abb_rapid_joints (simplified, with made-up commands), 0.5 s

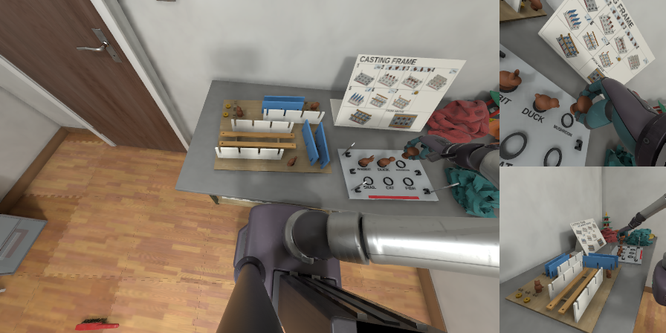R joints 91 47 45 87 12 33 -80, 436 -432 93, 11 -9 -99, 99 12 10, 15, tips 16 32 124, 24 63 125, 6 61 125, -10 43 56, -22 42 51. Torso joints 606. Base. Camera 2 160 671, 44 6 -90, 14 -99 0
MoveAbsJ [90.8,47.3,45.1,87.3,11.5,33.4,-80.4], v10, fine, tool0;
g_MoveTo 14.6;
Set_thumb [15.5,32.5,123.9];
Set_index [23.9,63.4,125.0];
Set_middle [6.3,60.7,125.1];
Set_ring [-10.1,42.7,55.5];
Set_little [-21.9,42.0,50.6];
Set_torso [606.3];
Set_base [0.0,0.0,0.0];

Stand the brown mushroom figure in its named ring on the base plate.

MoveAbsJ [91.2,52.9,44.0,85.0,10.1,31.9,-83.8], v100, fine, tool0;
g_MoveTo 0.1;
Set_thumb [16.6,44.5,120.8];
Set_index [22.6,56.6,123.6];
Set_middle [6.0,55.1,123.3];
Set_ring [-10.3,43.0,55.2];
Set_little [-21.4,41.3,51.1];
Set_base [0.1,-0.1,0.0];
